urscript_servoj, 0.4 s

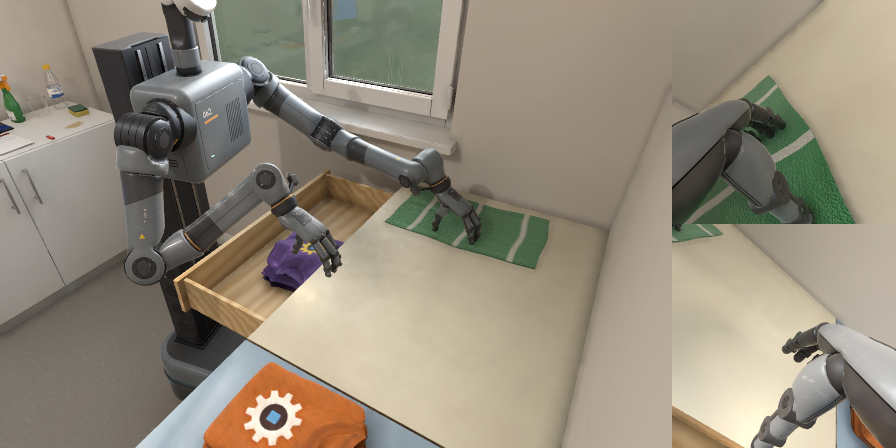R joints -1 27 -29 138 -7 -96 47, 450 -183 242, 4 -2 -100, 98 -21 4, 96, tips 17 -13 122, 29 106 123, 6 107 124, -18 107 121. L joints 45 23 -34 62 30 -54 20, 746 157 149, 2 0 -100, -98 21 -2, 96, tips 17 8 122, 29 -106 123, 6 -107 125, -18 -107 121. Torso joints 603. Base. Camera 789 -939 911, -29 77 -57, 94 34 -2
servoj([-0.0188, 0.4626, -0.5131, 2.4078, -0.1215, -1.6820, 0.8272]) # right
rq_move(0) # right
set_thumb([0.017, -0.013, 0.122]) # right
set_index([0.029, 0.106, 0.123]) # right
set_middle([0.006, 0.107, 0.124]) # right
set_ring([-0.018, 0.107, 0.121]) # right
servoj([0.7788, 0.3949, -0.6018, 1.0844, 0.5164, -0.9425, 0.3577]) # left
rq_move(0) # left
set_thumb([0.017, 0.008, 0.122]) # left
set_index([0.029, -0.106, 0.123]) # left
set_middle([0.006, -0.107, 0.125]) # left
set_ring([-0.018, -0.107, 0.121]) # left
set_torso([0.603])
set_base([0.000, 0.000, 0.0000])

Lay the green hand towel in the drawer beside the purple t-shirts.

servoj([-0.0179, 0.4624, -0.5123, 2.4067, -0.1202, -1.6821, 0.8267]) # right
set_index([0.029, 0.105, 0.123]) # right
set_middle([0.006, 0.107, 0.125]) # right
servoj([0.7767, 0.3467, -0.6259, 1.0984, 0.4547, -0.9597, 0.4236]) # left
set_thumb([0.018, 0.008, 0.122]) # left
set_middle([0.006, -0.107, 0.124]) # left
set_base([0.000, 0.000, -0.0006])
